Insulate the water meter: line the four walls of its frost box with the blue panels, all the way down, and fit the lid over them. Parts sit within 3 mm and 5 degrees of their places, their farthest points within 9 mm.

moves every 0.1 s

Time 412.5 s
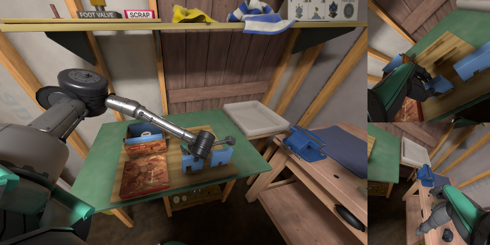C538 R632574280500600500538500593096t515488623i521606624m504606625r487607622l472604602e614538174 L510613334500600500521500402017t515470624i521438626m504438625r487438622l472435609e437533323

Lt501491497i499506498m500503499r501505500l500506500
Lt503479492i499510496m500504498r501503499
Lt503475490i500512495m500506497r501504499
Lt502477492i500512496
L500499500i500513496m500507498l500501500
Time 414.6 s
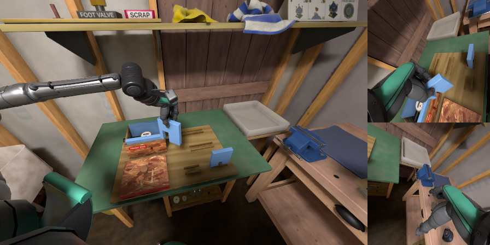C538 R632574280500600500538500593096t515488623i521606624m504606625r487607622l472604602e614538174 L483573346500600500444500417014t516468624i521439625m504440625r488441622l472442609e389530294

L454502519500519501500
L454502520500519501500
L454502520500519500500
L454502520500520500500t499484495
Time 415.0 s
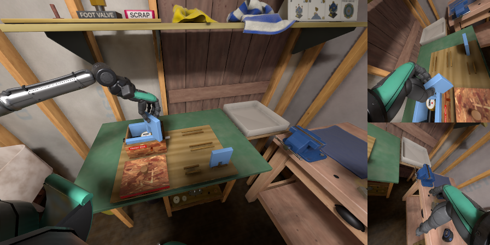C538 R632574280500600500538500593096t515488623i521606624m504606625r487607622l472604602e614538174 L463574354501600500423500436014t516468624i520439625m504440625r488441622l472442609e382536283

L454502520500520501500i500510497
L454502519501519501500t499485496m500504499
L455502519501519501500
L455503519500519501500t498486496i500509497
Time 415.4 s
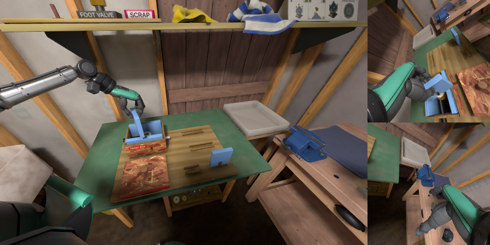C538 R632574280500600500538500593096t515488623i521606624m504606625r487607622l472604602e614538174 L446575361500600500410500457014t515469624i520439625m504440625r488441622l472442609e381537282

L459504518500518501500t498487496
L465506515500515500500t498488496i500507498m500503499
L477509510500510500500t498489497r500502499
L487511505500505501500i500506498
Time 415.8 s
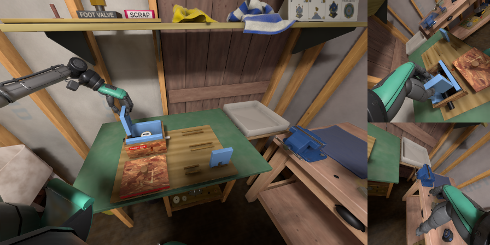C538 R632574280500600500538500593096t515488623i521606624m504606625r487607622l472604602e614538174 L429578369501600500402501480015t515469624i521439625m504440625r487441622l472442609e384535287

L495507502500502501500t498490497
Lm501502499
L500500500r500502499
hold
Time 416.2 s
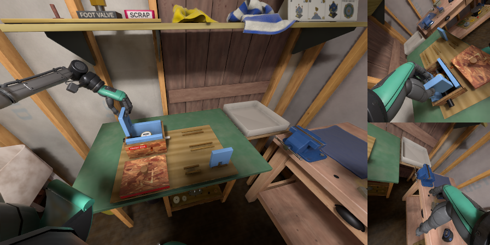C538 R632574280500600500538500593096t515488623i521606624m504606625r487607622l472604602e614538174 L427580370500600500402500482015t514470624i521440625m505440625r487441621l472442609e384535288

hold
L501500498502500501500t499488496
L502500496504500502500
L502500495505500502500
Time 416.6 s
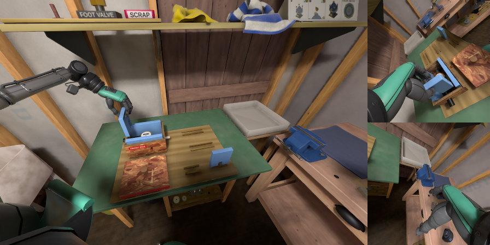C538 R632574280500600500538500593096t515488623i521606624m504606625r487607622l472604602e614538174 L428580369498600503402499482015t515469624i521440625m505439625r487440621l472442610e384536286

L502501495505500501500t499487496i500507498m500503499
L502501495505500501500t499486496i500508498
L501502495504500502500t499485496
L501504497503500501500
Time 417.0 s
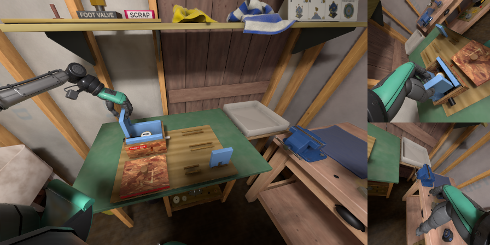C538 R632574280500600500538500593096t515488623i521606624m504606625r487607622l472604602e614538174 L428581367496599510402498482015t515469624i521440625m505439625r487440621l472442610e381537282

L501507498t499486496
L500508499t499488496i499507497
L500508500499500500500t499489497i499506498
L499509502497500500500r501502499
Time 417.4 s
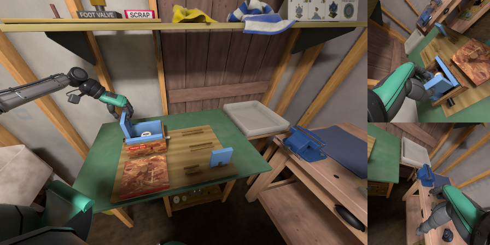C538 R632574280500600500538500593096t515488623i521606624m504606625r487607622l472604602e614538174 L428584367496599510402498482015t515469624i521440625m505439625r487440621l472442610e381537282

L499510504496500500500
L499511505495500499500r500501500
L498514505495500499500i500506498
L498520505495500500500
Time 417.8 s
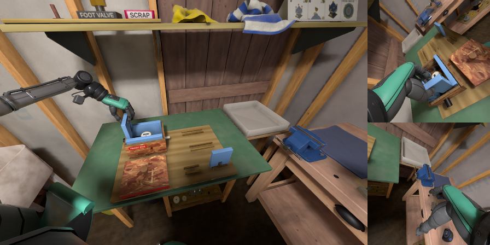C538 R632574280500600500538500593096t515488623i521606624m504606625r487607622l472604602e614538174 L428589369497600503402497482015t515469624i521440625m505439625r487440622l472442610e383537286

L499526504496500501500
L499531502498500502500
L499533501499500502500
L498532500
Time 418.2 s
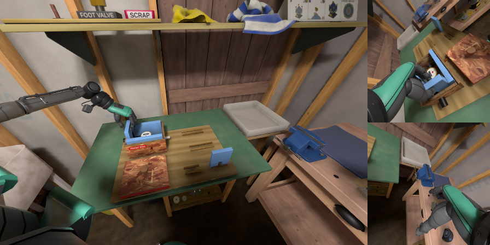C538 R632574280500600500538500593096t515488623i521606624m504606625r487607622l472604602e614538174 L428601369495600499402495483015t515469624i521440625m505439625r487440622l472442610e385537290

L497528500
L497521500501500499500
L497515500501500498500
L498508500
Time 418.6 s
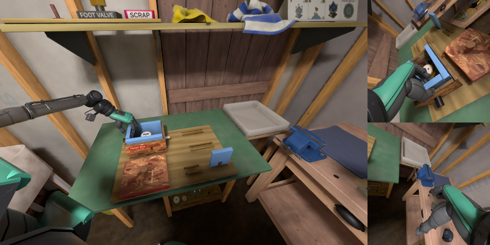C538 R632574280500600500538500593096t515488623i521606624m504606625r487607622l472604602e614538174 L427609369496600500402496482015t515469624i521439625m505439625r487440622l472442610e386538290

hold
L499501500
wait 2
Lt500492498i500505499m500502499
Lt500497500i500502500m500501500r500501500
L500500500t500501500i500499500m500499500r500499500l500499500
Lt500501500m500499500r500498500l500498500
Lt500502500i500498500m500498500r500498500l500497500
Lt500502500i500498500m500497500r500497500l500497500
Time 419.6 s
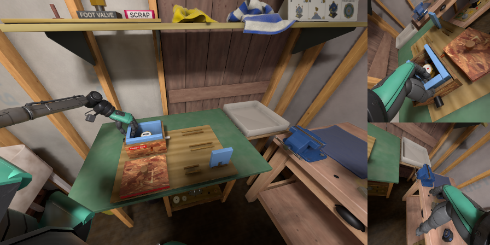C538 R632574280500600500538500593096t515488623i521606624m504606625r487607622l472604602e614538174 L427609369496600500402497482019t515471625i521437626m505437625r487438622l473439610e386538290

Lt500506500i500494500m500494500r500493500l500493500
Lt500507500i500492500m500492500r500491500l500491500
L500499500t500505500l501491500
Ll500493500
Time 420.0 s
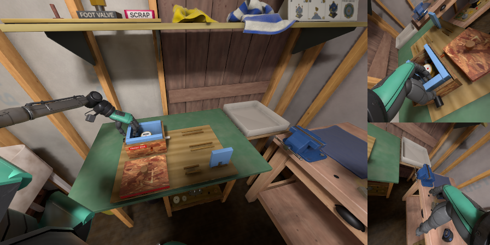C538 R632574280500600500538500593096t515488623i521606624m504606625r487607622l472604602e614538174 L427609369496600500402497482033t515478625i521429626m505429625r487429622l473429610e386538290

hold
hold
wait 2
L500498500
L499491500
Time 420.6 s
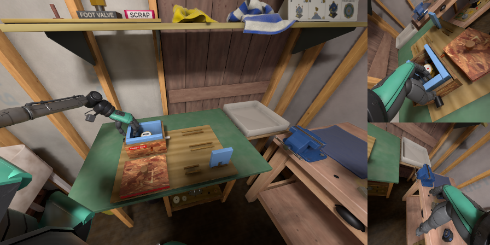C538 R632574280500600500538500593096t515488623i521606624m504606625r487607622l472604602e614538174 L427609369497600500402497482034t515478625i521429626m505429625r487429622l473427610e386538290

L498485500
L492484499500499499500
L485487499501498498500
L484496499501498498500
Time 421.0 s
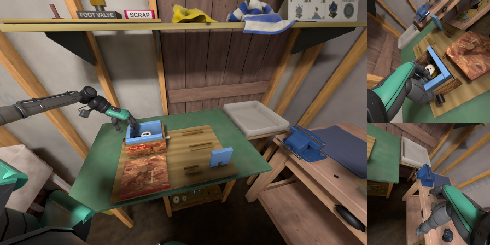C538 R632574280500600500538500593096t515488623i521606624m504606625r487607622l472604602e614538174 L424604369497600501402498481034t515478625i521429626m505429625r487429622l473427610e384538288

L488505500500498498500
L493510500
L497511500
Lm499500500
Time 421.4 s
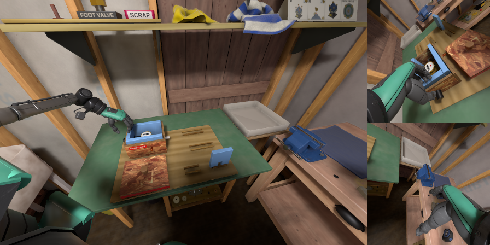C538 R632574280500600500538500593096t515488623i521606624m504606625r487607622l472604602e614538174 L420605369501600501402501479034t515478625i521429625m505429625r487429622l473427610e384538287

L498508499
hold
Lm500499500
hold
hold
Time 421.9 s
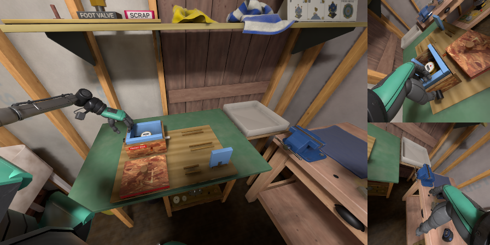C538 R631574280500600500538500593096t515488623i521606624m504606625r487607622l472604602e614538174 L420605369501600502402502479034t515478625i521429625m504429625r487429622l473427610e384538288

L495500498499500503500t500505500i501494500m500494500r501495500l500495500
L495492497498499503500i501493500m500493500
L509487497499495502500i501494500m500496500
L526486494500491501500i500499500
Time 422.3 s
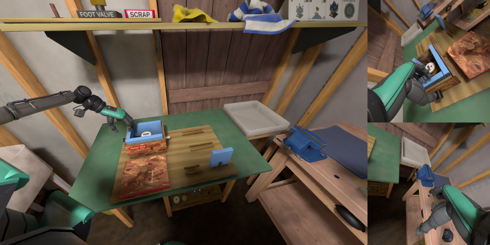C538 R632574279500600500538500593096t515488623i521606624m504606625r487607622l472604602e615538174 L422602368499600500403499474045t515483625i522422625m504423625r488424622l473422610e383538285

L540491491500486501500m500501500
L548496490500483500500
L551500489500482500500
L551501489500482499500
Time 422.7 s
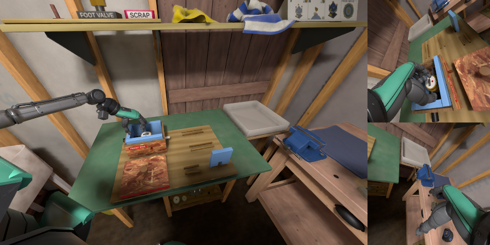C538 R632574280500600500538500593096t515488623i521606624m504606625r487607622l472604602e614538174 L439600364498600499411498454045t515483625i521423625m504424625r488424622l473422610e381538282

L551501489500482499500
L550501489500482499500
L550501489500481500500
L551501489500481500500e513497523
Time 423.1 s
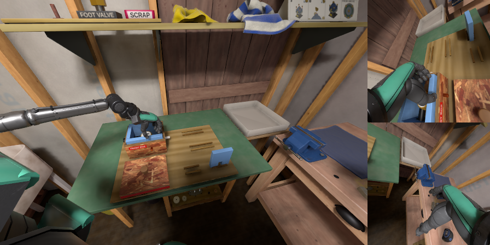C538 R632574280500600500538500593096t515488623i521606624m504606625r487607622l472604602e614538174 L464601358498600499429498430045t515483625i521423625m504424625r488424622l473422610e384538287

L551501490500481500500e517495529
L551501490500482499500e522494533
L550502490500482499500
L550501490500481500500
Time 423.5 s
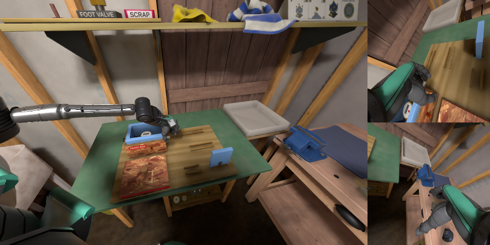C538 R631574279500600500538500593096t515488623i521606624m504606625r487607622l472604602e614538174 L483601354499600498446498416045t515483625i521423625m504424625r488424622l473422610e393536300

L550499490500481500500
L550501488500481500500
L551501489500481500500e556498535
L551501489500482500500e559499530
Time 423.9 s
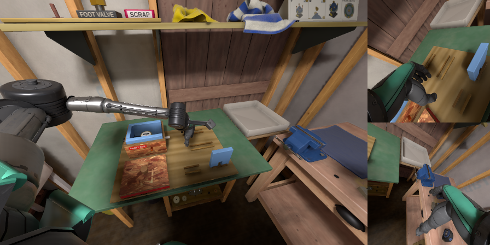C538 R632574279500600500538500593096t515488623i521606624m504606625r487607622l472604602e614538174 L507602349499600498475498403045t515483625i521423625m504424625r488424622l473422610e414535316

L551500490501482500500e561501524
L550501489501482500500e564502518
L550502488500482500500e566503512
L550501488500482499500
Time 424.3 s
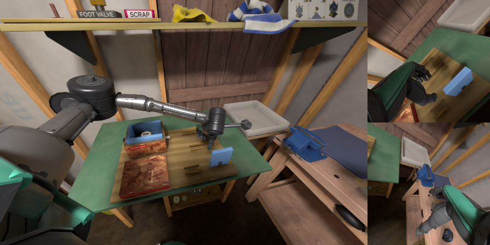C538 R631574279500600500538500593096t515488623i521606624m504606625r487607622l472604602e614538174 L528602344500600498501498400045t515483625i521423625m504424625r488424622l473422610e441536324

L545501490500484500500
L538503491500486500500
L526506494500491500500
L515507496500495499500
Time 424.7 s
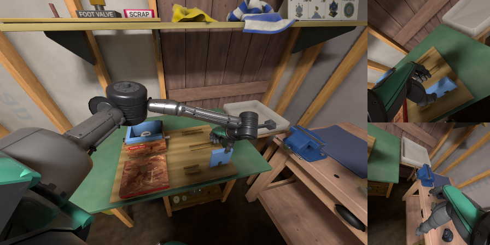C538 R631574279500600500538500593096t515488623i521606624m504606625r487607622l472604602e614538174 L542604341500600498519498402045t515483625i521423625m504424625r488424622l473422610e462540323

L506505499
L501501500501499500500
L500500500
L500500500500500500500
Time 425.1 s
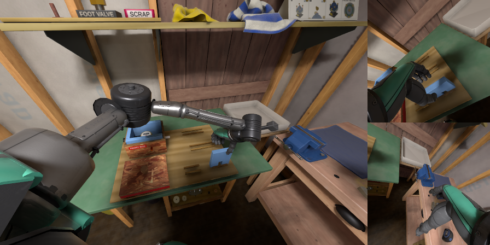C538 R632574279500600500538500593096t515488623i521606624m504606625r487607622l472604602e614538174 L543605341500600499521499402045t515483625i521423625m504424625r488424622l473422610e465541322

hold
hold
hold
L500504500t500494500i500505500m500505500r500506500l500504500
L501510500t500488500i500511500m500511500r500512500l500509500
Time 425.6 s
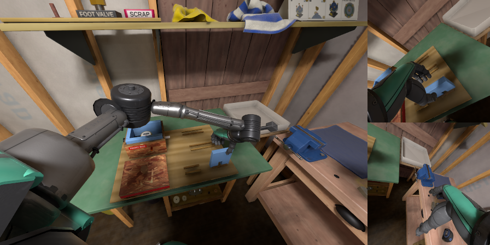C538 R632574279500600500538500593096t515488623i521606624m504606625r487607622l472604602e614538174 L543605341500600498521498402043t515482625i521424625m504425625r488425622l473423610e465541322

L501514501501500500500t500488500i500512500m500512500r500512500l500510500e502504499
L501515501t500489500i500512500m500511500r500506500l500510500e502503499
L501513501t501496499i499502500m500501500r500504500
L501510500501500500500t501486496i499506498m500503499r500504500l500505500
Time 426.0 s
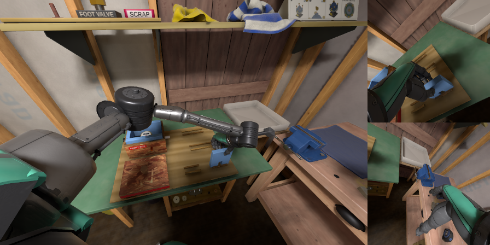C538 R631574279500600500538500593096t515488623i521606624m504606625r487607622l472604602e614538174 L544612342500600499521499402018t515469624i521437625m504436625r488437622l473436610e466543321

L500506500t502478492i499510496m500506497r500505500l500504500
Lt503475490i500514495m501508497r500505498
Lt503475490i500514495r500506498
Lt503476490
Lt502477491r500505498
L499500500t502478491i499513496
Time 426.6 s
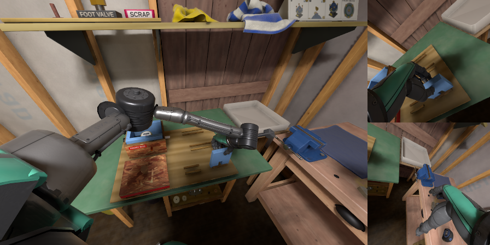C538 R632574280500600500538500593096t515488623i521606624m504606625r487607622l472604602e614538174 L544612342500600500520500402014t515466623i521438625m505438625r487439622l473439610e466544321

L499493500t502479492i499512496m500506498
L500483501t502480492r501504499
L500469501500503500500t501481493i499511496m500505498
L500459500500508500500t501482493
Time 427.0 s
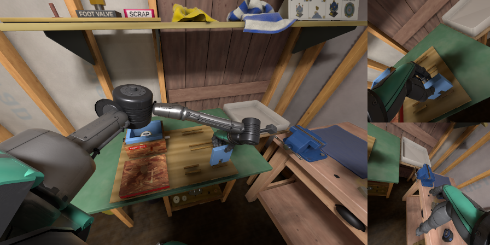C538 R631574279500600500538500593096t515488623i521606624m504606625r487607622l472604602e614538174 L544605341500600500519500402014t516466624i521437625m504438625r488439622l473439610e465541322

L499454500500513500500t500483494i500511497e485474503
L499453500499517500500e480474503
L497454502500518500500e478475502
L493461503499519500500i500510496
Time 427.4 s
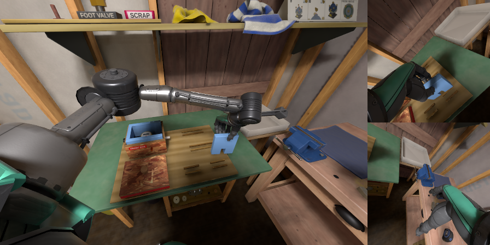C538 R632575280500600500538500593096t515488623i521606624m504606625r487607622l472604602e614538174 L543587342500600500496500400014t516467624i521437625m504438625r488439622l473439610e457531323

L488465506500519499500t499484494
L480475509500518500500i499509497m500504499
L473482512500518500500i499510497
L468489514499518500500t499481493i499511497m500505498
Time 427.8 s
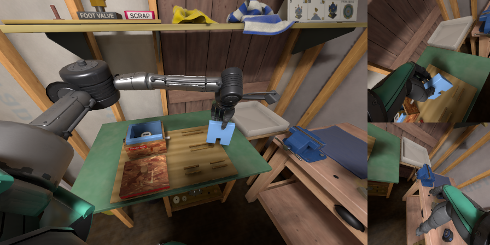C538 R632575280500600500538500593096t515488623i521606624m504606625r487607622l472604602e614538174 L536575345500600500469500405014t516467624i521437625m504438625r488439622l473439610e442527323

L463496517499519500500
L459501519500519500500t499482494
L457503519500518500500e450507485
L456503519500518500500e455505482
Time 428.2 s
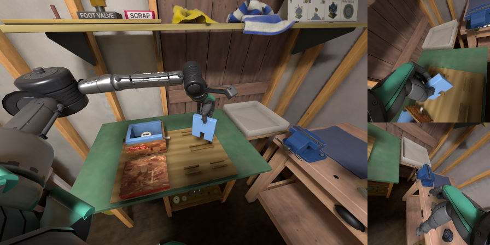C538 R632575280500600500538500593096t515488623i521606624m504606625r487607622l472604602e614538174 L521575352500600500447500415014t515467624i521438625m504438625r488439622l473439610e421530319

L456504520499519500500t499483494i500510497m500504498e460507481
L456504520499519500500e464507480
L455504520500519500500t499484495i500509497
L455504520500519500500
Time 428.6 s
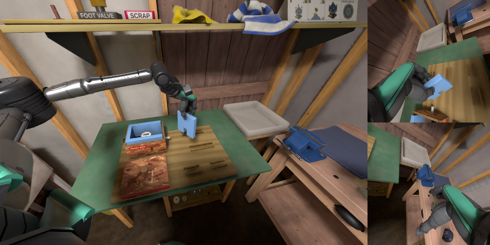C538 R632574280500600500538500593096t515488623i521606624m504606625r487607622l472604602e614538174 L503576360500600499426499433014t515467624i521438625m504438625r488439622l473439610e405533310

L456505520500518501500
L456504521500518501500
L456504520500519500500
L457504520500519500500t498485495
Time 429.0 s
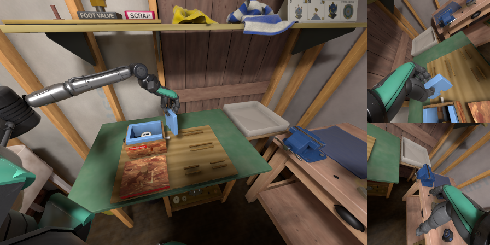C538 R632575280500600500538500593096t515488623i521606624m504606625r487607622l472604602e614538174 L484578369499600499411499455014t515467624i521438625m504438625r488439622l473439610e398536305

L461504518500517501500
L466503515501515501500
L475502511501511500500
L483501507500507500500
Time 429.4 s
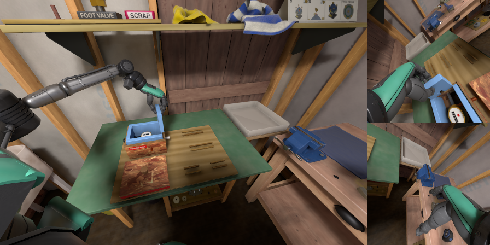C538 R632575280500600500538500593096t515488623i521606624m504606625r487607622l472604602e614538174 L467580377499600500402499478014t515467624i521438625m504438625r488439622l473439610e398538305

L492500503500504501500
hold
hold
hold
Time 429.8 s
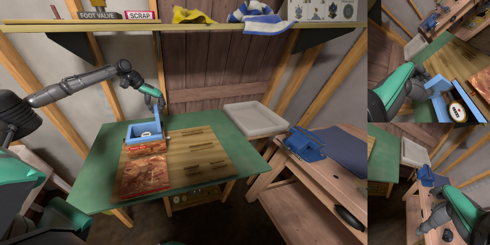C538 R632575280500600500538500593096t515488623i521606624m504606625r487607622l472604602e614538174 L465580378498600500402498482014t515467624i521438625m504438625r488439622l473439610e399538306

hold
L500500498502501500500
L501501496503501501500
L501501495504501502500
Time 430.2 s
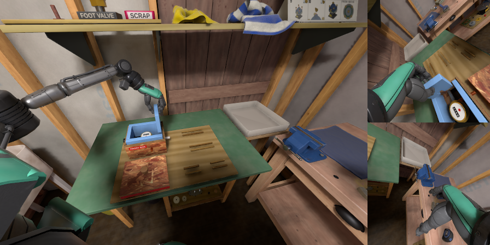C538 R632575280500600500538500593096t515488623i521606624m504606625r487607622l472604602e614538174 L465580377498600502402498483014t515467624i521438625m504438625r488439622l473439610e398538305

L501501495504501502500
L501502495504502501500
L500503496504502501500
L500505497
